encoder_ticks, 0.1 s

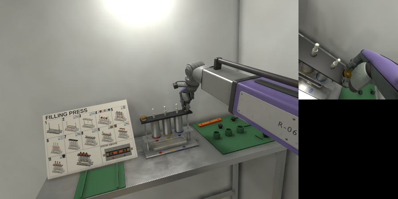R joints -7 100 129 -5 -63 9, 758 86 1055, 0 0 -100, 100 -2 0, 19, tips 14 29 122, 24 61 123, 5 65 123, -8 29 65, -17 31 57. Torso joints 650. Base. Camera 8 356 1366, 95 -12 -29, -16 -98 -14
1971,3186,129,1991,1328,2147,19,14,29,122,24,61,123,5,65,123,-8,29,65,-17,31,57,650,0,0,2048

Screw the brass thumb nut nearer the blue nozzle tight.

1932,3185,138,1827,1272,2429,4,18,58,109,22,48,119,6,51,117,-8,29,64,-17,31,57,650,0,0,2048
